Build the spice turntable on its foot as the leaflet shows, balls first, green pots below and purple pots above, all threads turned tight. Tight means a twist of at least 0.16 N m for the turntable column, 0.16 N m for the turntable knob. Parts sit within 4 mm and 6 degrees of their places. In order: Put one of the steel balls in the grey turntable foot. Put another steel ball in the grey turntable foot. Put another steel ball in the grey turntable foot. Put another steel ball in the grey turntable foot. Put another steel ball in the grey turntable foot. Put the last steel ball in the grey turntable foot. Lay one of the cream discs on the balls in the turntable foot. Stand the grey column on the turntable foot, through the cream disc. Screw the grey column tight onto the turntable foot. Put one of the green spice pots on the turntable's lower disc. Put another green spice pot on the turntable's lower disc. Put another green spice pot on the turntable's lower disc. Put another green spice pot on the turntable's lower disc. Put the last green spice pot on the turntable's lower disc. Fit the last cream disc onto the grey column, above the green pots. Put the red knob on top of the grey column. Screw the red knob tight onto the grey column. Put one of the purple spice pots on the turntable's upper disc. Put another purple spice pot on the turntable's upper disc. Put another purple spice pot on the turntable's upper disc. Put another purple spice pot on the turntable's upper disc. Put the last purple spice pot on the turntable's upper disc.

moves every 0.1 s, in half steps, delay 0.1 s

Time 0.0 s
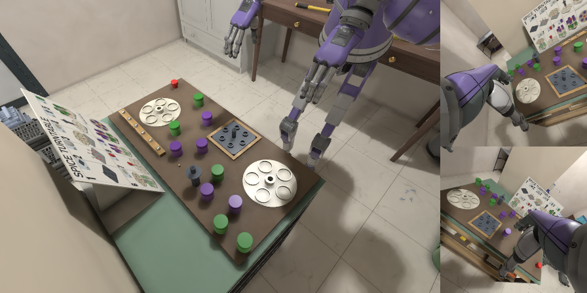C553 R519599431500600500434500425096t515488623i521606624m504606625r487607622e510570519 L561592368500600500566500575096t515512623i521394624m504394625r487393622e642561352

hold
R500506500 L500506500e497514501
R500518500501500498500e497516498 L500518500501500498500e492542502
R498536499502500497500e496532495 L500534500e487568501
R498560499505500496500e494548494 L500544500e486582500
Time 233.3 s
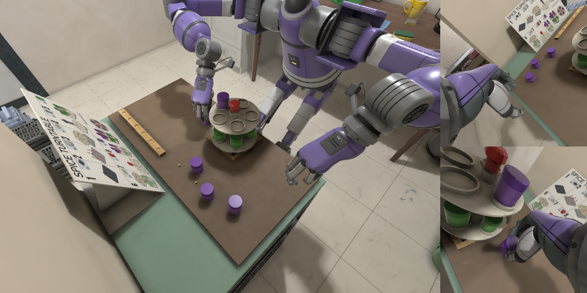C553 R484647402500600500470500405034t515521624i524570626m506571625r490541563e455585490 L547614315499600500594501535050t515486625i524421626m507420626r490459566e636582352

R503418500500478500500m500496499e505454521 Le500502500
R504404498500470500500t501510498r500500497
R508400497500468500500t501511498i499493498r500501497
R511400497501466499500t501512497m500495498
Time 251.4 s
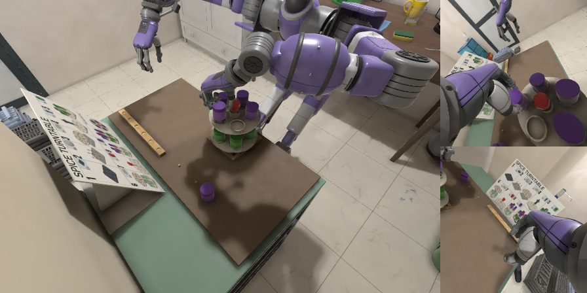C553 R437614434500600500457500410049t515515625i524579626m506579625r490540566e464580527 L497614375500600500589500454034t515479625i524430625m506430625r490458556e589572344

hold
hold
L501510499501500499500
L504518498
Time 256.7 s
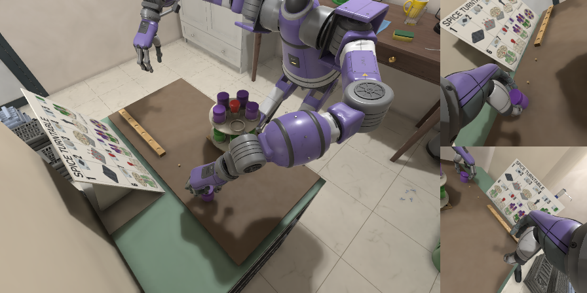C553 R437614434500600500457500410049t515515625i524579626m506579625r490540566e464580527 L487649324500600500600500497038t515480625i524426625m507427626r490460566e580590344

L500500500t500501500i500505500m500501500
Li500506500
Lt501495499i499501500m499503499
L500496500t501488498i499502499m499506498r500500498
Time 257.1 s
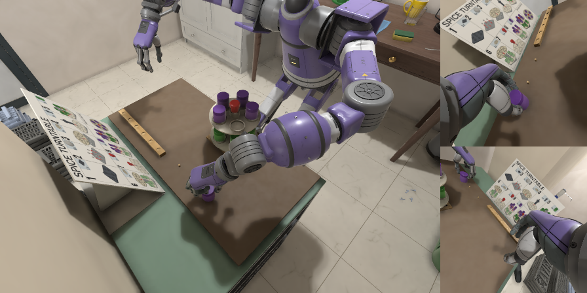C553 R437614434500600500457500410049t515515625i524579626m506579625r490540566e464580527 L487649324500600500600500496037t515482625i524431626m507429626r490460566e580590344

L500478500500498500500t501491499i499500499m500504499r500500497
L501454501500496500500i500502499m500504499
L502428504500494500500t500492498i500504499m500505498r500500497
L506408508500492500500t500491498r500500497e513452498
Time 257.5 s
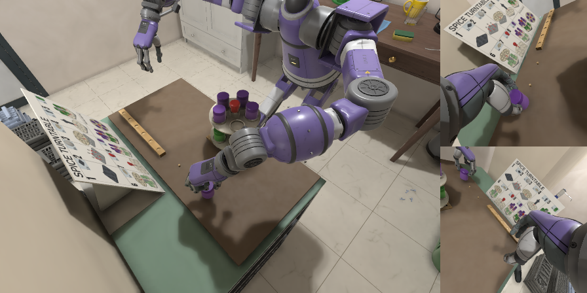C553 R437614434500600500457500410049t515515625i524579626m506579625r490540566e464580527 L487643324500600500600500498035t515479625i524429625m506429626r490459563e581588344

L511400518500490500500e520442499
L515396531500488500500t500490499r500500497e528440502
L526412549501488499500t500489498i499505499m500506498e541446503
L535426565501488499500t501488498r500499497
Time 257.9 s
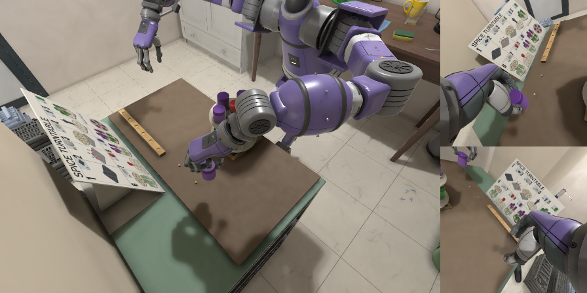C553 R437614434500600500457500410049t515515625i524579626m506579625r490540566e464580527 L490622329500600499600500506034t515479624i524430625m506430625r490459560e585577344

L545456580500486500500m500507498
L550482593500486500500r500499498
L552496597503488500500r500499498e551480504
L550500593503490500500e541480506
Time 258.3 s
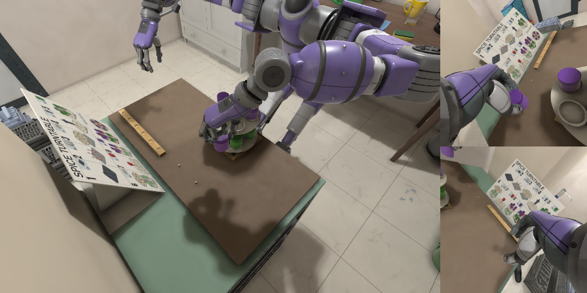C553 R437614434500600500457500410049t515515625i524579626m506579625r490540566e464580527 L499614347500600499599500515034t515479624i524430625m506430625r490458557e597569344

L544502585501492499500
L538502574501492499500
L530502558
L523500540501498499500e507508498
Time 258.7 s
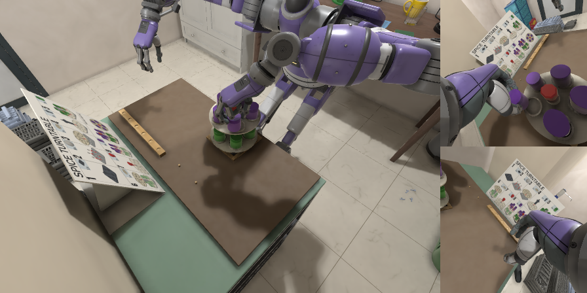C553 R437614434500600500457500410049t515515625i524579626m506579625r490540566e465579527 L508614364500600500598501522034t515479624i524430625m506430625r490458556e604566345

L512500522e500512497
Le500508497
hold
hold
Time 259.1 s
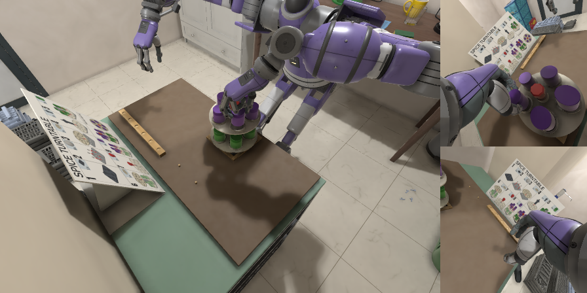C553 R437614434500600500457500410049t515515625i524579626m506579625r490540566e464580527 L511614368500600500598500522034t515479624i524430625m506430625r490458556e605568345

L499508501t500488497r499499500
L497518500
L497520500
L500516500
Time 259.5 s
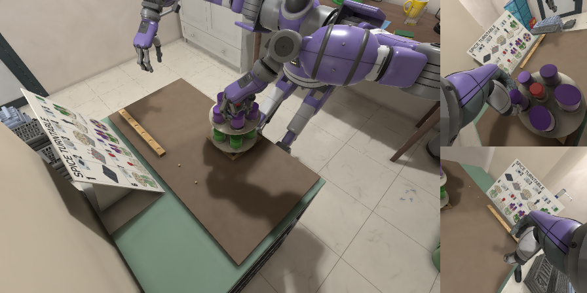C553 R437614434500600500457500410049t515515625i524579626m506579625r490540566e465580527 L510616368500600500598500522034t515479624i524430625m506430625r489457556e604568345

L501512501
L500510500
hold
L500504500t500491499i500504500m500505499
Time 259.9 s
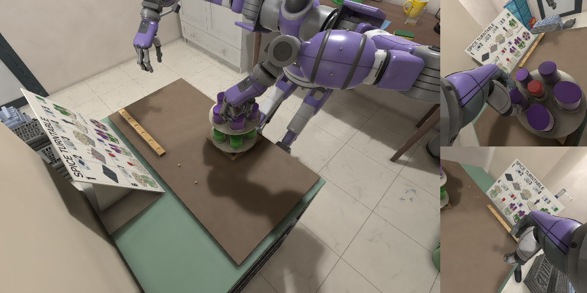C553 R437614434500600500457500410049t515515625i524579626m506579625r490540566e464580527 L510619368500600500598500522034t515479624i524430625m506430625r489457556e604570344

Lt500497500i500501500m500502500
L500500500t500501500i500499500m500499500
Lt500501500i500498500
Lt500502500i500498500m500498500
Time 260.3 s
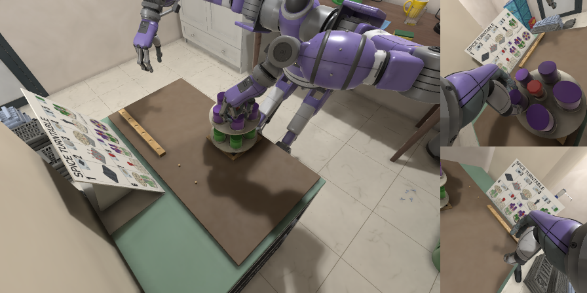C553 R437614434500600500457500410049t515515625i524579626m506579625r490540566e464580527 L510619368500600500598500522036t514480624i524429625m506429626r489457556e604570344

Lt500502500i500497500m500497500
Lt500504500i500496500m500496500
Lt500502500i500496500m500495500r500501502
Li500497500m500497500r500501505
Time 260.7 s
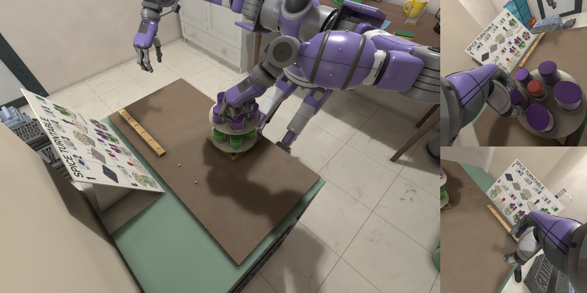C553 R437614434500600500457500410049t515515625i524579626m506579625r490540566e464580527 L510619368500600500598500522043t514483624i524425625m506425625r489457556e604570344

Lt501500500
Lr501501505
L501482499r501501505
L504462493
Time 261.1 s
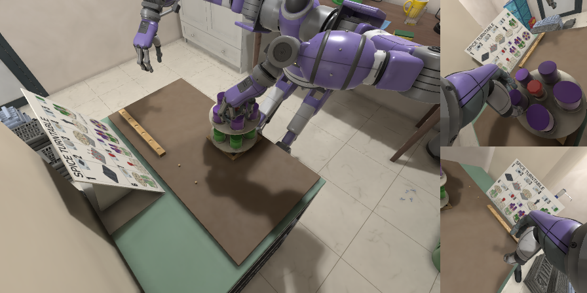C553 R437614434500600500457500410049t515515625i524579626m506579625r490540566e464580527 L510619368500600500598500522045t515484624i524423625m506423626r490458562e604570344

L520458470500498500500r500501503
L540468442500496500500t500501500i500498500m500498500r500501502
L555480420501494501500t500502500i500497500e574514509
L559492413500494500500
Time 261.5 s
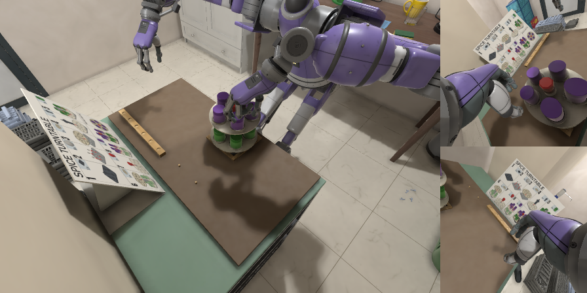C553 R437614434500600500457500410049t515515625i524579626m506579625r490540566e464580527 L516611360500600500597500524047t515484624i524422625m506422626r490460566e610570345

L558498414500494500500
L560500411500492500500
L560500411500492500500
L562502413500492497500
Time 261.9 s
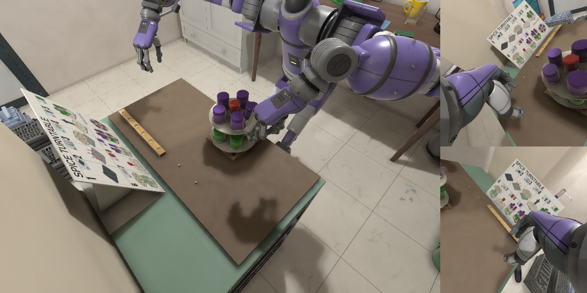C553 R437614434500600500457500410049t515515625i524579626m506579625r490540566e465580527 L529611341499600500596501529050t515485624i524421625m506421626r490460566e625575348

L558502414499492499500
L554502419500494500500
L550504429500494500500
L543506439
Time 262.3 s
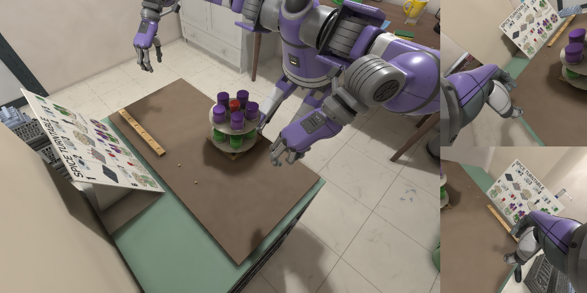C553 R437614434500600500457500410049t515515625i524579626m506579625r490540566e465580527 L541611324499600501594500533050t515485624i524420625m506421626r490460566e633580350

L530510456
L519516471499498499500e504498504
L511512483
hold
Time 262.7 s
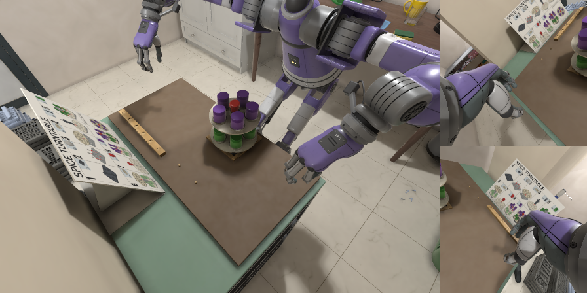C553 R437614434500600500457500410049t515515625i524579626m506579625r490540566e465580527 L547614315500600500594500535050t515485624i524420625m506421626r490460566e636581351

hold
hold
hold
hold
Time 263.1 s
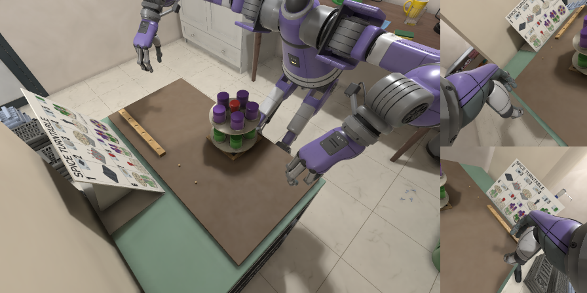C553 R437614434500600500457500410049t515515625i524579626m506579625r490540566e465579527 L547614315500600500594500535050t515485624i524420625m506421626r490460566e636581352

hold
hold
hold
hold
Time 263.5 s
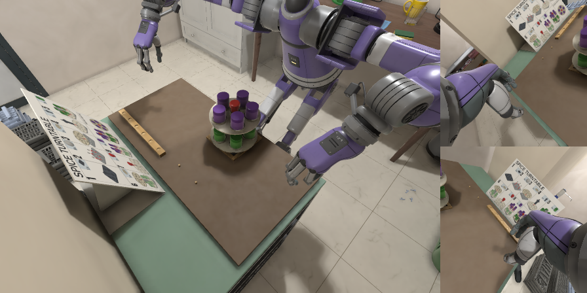C553 R437614434500600500457500410049t515515625i524579626m506579625r490540566e465579527 L547614315500600500594500535050t515485624i524420625m506421626r490460566e636581352

done
